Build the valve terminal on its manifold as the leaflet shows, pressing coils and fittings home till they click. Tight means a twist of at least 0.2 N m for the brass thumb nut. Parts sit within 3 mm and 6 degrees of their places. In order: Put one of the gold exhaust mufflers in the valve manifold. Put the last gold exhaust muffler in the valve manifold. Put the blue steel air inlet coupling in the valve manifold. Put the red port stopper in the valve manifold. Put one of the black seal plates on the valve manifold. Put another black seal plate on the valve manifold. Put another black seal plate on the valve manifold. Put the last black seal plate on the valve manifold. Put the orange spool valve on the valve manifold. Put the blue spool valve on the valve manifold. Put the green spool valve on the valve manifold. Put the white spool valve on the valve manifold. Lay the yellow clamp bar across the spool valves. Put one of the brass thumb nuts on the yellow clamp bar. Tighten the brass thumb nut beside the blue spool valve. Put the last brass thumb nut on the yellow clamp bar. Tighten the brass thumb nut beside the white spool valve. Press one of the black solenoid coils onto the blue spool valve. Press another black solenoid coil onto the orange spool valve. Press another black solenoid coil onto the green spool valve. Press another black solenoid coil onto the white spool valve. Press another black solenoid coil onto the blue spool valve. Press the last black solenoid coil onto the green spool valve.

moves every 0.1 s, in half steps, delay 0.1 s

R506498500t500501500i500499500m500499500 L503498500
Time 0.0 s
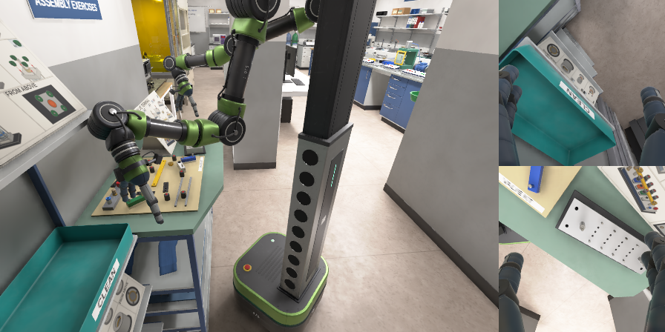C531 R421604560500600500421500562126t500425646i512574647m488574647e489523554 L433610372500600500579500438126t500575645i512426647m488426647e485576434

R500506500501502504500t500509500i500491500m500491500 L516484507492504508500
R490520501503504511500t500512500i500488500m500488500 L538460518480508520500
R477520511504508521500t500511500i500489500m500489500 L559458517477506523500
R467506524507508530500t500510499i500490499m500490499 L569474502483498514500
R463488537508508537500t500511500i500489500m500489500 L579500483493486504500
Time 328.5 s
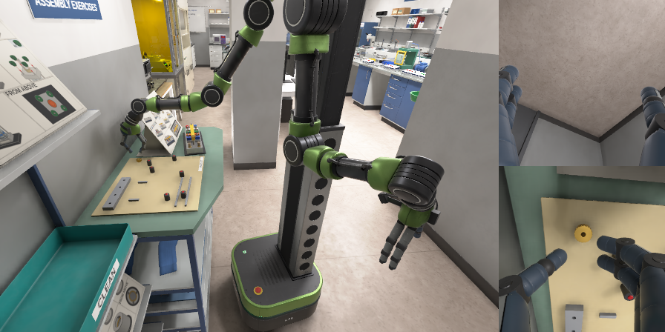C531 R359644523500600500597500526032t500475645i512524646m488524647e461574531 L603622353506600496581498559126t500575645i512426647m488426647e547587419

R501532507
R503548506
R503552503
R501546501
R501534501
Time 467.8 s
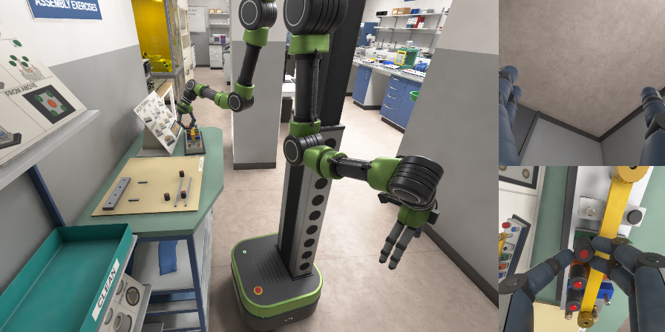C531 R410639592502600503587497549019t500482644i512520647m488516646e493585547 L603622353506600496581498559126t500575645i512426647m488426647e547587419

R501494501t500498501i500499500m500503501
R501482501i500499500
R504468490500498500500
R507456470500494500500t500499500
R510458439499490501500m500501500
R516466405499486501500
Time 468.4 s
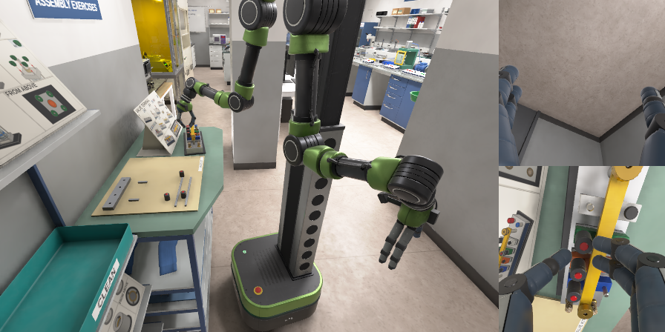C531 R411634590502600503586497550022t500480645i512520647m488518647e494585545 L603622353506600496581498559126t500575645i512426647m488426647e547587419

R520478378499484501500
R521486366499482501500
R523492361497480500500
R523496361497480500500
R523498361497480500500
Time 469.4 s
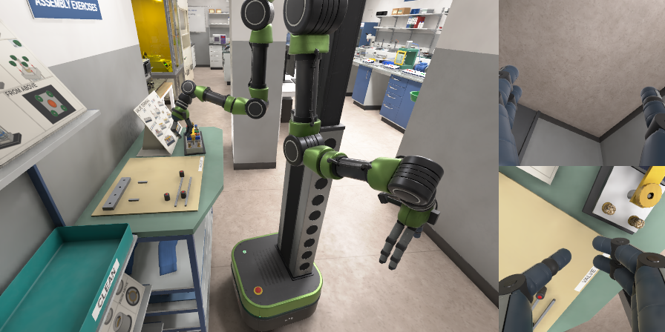C531 R419630534500600502570499571023t500480645i512520647m488519647e516587532 L603622353506600496581498559126t500575645i512426647m488426647e547587419

R521514363497482500500
R521518363497482500500
R520526364497480500500
R520534367494480500500
R519548383494482500500
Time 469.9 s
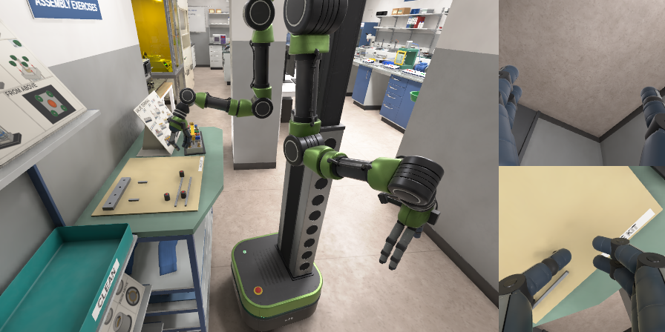C531 R423634506500600501559499580023t500480645i512520647m488519647e517587534 L603622353506600496581498559126t500575645i512426647m488426647e547587419

R514562407496484501500
R510560439497488500500
R504540470
R501518490
hold
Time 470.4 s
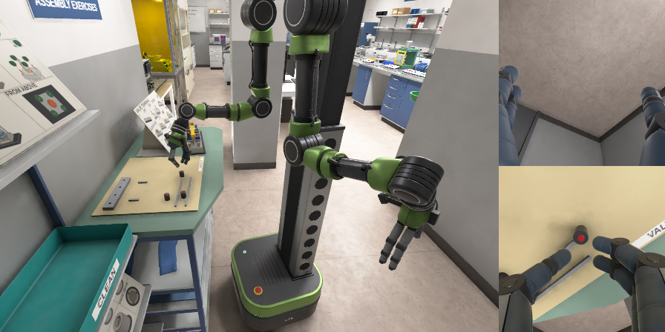C531 R425644490500600500552500586023t500480645i512520647m488519647e515587535 L603622353506600496581498559126t500575645i512426647m488426647e547587419

hold
hold
R499506501t500498500i500502500m500502500
R494514503500498500500
R494530503m500502500
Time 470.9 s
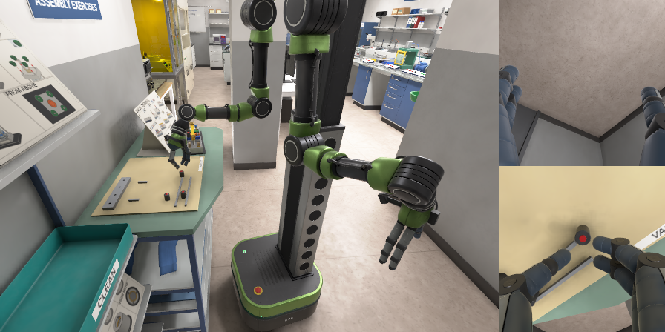C531 R425645490500600499551501586025t500478645i512521647m488520647e515587534 L603622353506600496581498559126t500575645i512426647m488426647e547587419

R497542503
R499544501
R500536503
R501526501
R501518501
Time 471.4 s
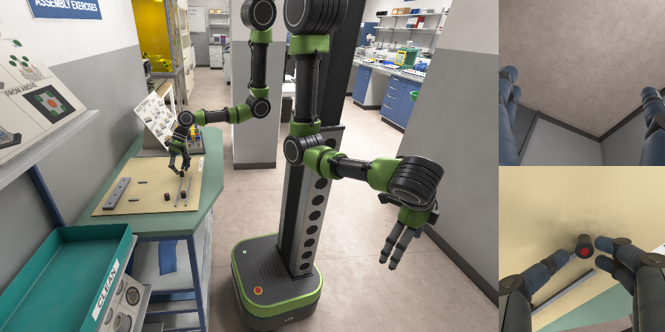C531 R424653490500600500551500586026t500478645i512522647m488521647e514587534 L603622353506600496581498559126t500575645i512426647m488426647e547587419

hold
hold
R501502501
hold
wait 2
Rt500504500i500494500m500495500
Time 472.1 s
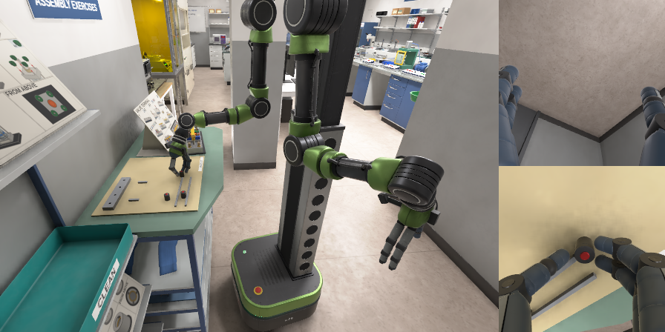C531 R424655490500600499551500586026t500478645i512522647m488521647e514587534 L603622353506600496581498559126t500575645i512426647m488426647e547587419

R501500501
Rt500504500m500495500
Rt500504501i500494500m500495500
Rt500504500i500494500m500495500
R500500503t500499500i500499500m500495500
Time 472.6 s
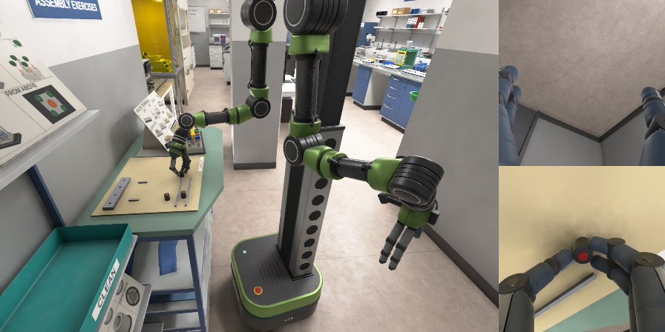C531 R424655490500600499551500586015t500483646i512515648m488515647e514587534 L603622353506600496581498559126t500575645i512426647m488426647e547587419

Rt500499500m500495500
Rt500505498i500495498m500498499
R501494501t500511496i500492497m500496498
R501486501t500512496i500491497m500495497
R501474501m500494497
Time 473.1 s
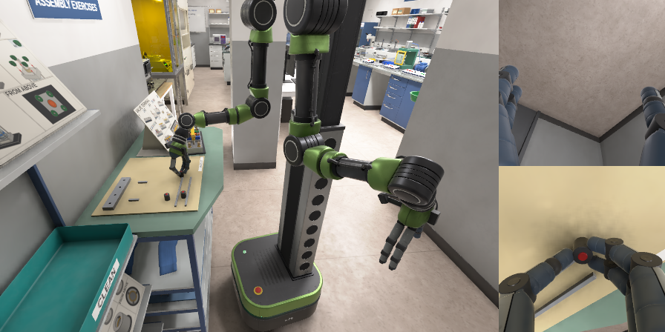C531 R424654490500600499551500586013t500484645i512514647m488513647e514587534 L603622353506600496581498559126t500575645i512426647m488426647e547587419

R501460501i500491497
R500436503t500509497
R500414508
R494404537
R490408569i500490497m500493498
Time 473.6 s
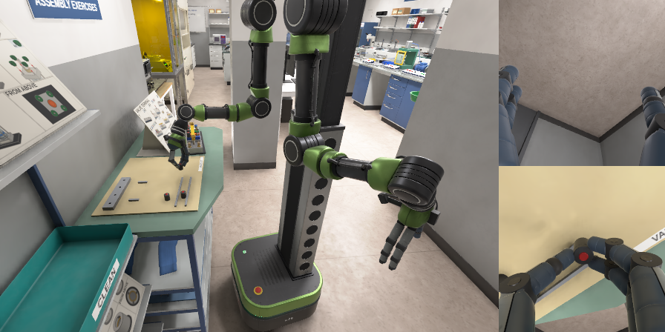C531 R424641491500600499551501586012t500484645i512514647m488513646e515587534 L603622353506600496581498559126t500575645i512426647m488426647e547587419

R486426602t500511496i500489496m500492497
R483444622t500512496i500488496m500491497
R483462633t500513495m500490496
R481472637i500488495
R480480639t500512495
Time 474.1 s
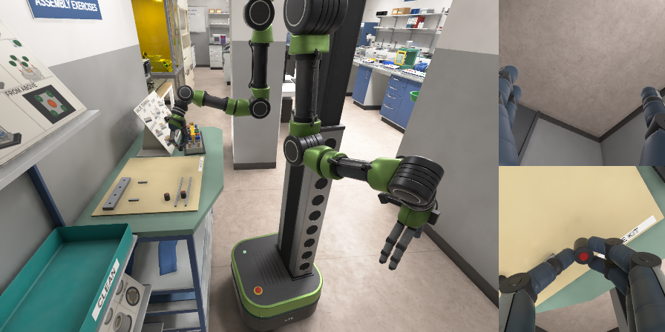C531 R421629515500600499551501586012t500485645i512514647m488513646e514587533 L603622353506600496581498559126t500575645i512426647m488426647e547587419

R480484639
R480488641
R480490641
R480492641
R480494641
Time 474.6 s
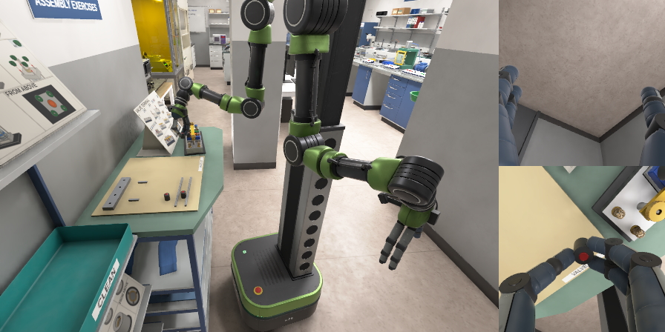C531 R416626544500600499551501586012t500485645i512514647m488513646e506587535 L603622353506600496581498559126t500575645i512426647m488426647e547587419

R481498640
R481500640
R481500640503500500500
R481500640
R481504640
